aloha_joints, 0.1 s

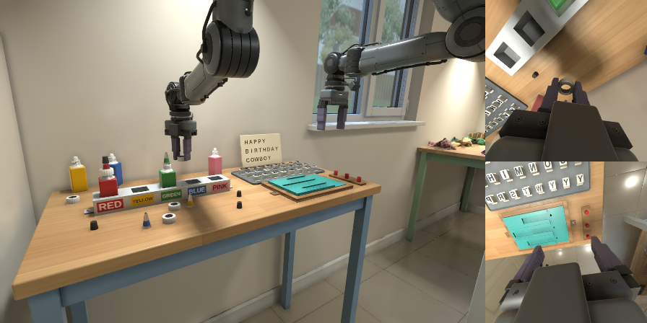R joints -38 -1 2 131 -2 -94 -1, 219 -250 205, 0 0 -100, 0 -100 0, 94. L joints 3 -2 -4 80 17 -84 118, 446 223 97, 0 0 -100, 76 65 0, 30. Torso joints 717. Base. Camera -357 476 269, 83 -51 -22, -52 -85 2
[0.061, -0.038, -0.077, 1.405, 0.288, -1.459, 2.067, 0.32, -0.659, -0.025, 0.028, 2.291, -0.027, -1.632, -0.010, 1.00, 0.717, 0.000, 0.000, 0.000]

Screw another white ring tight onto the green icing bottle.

[-0.061, 0.011, -0.087, 1.641, 0.478, -1.582, 2.217, 0.23, -0.660, -0.023, 0.027, 2.291, -0.027, -1.631, -0.008, 1.00, 0.717, 0.000, 0.000, 0.000]
